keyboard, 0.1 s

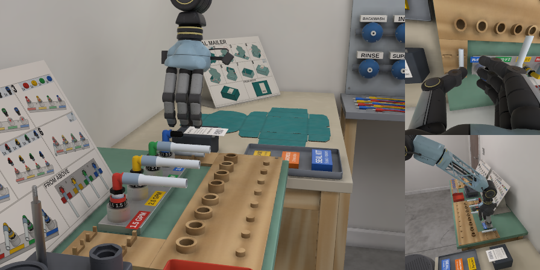R -36 264 1074, -4 99 -17, -21 -17 -96, 22, tips 0 -24 176, 30 22 178, 0 21 178, -30 22 178. Camera 375, 0 28 96, 100 0 0

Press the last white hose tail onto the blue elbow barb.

> f13 w4 x1
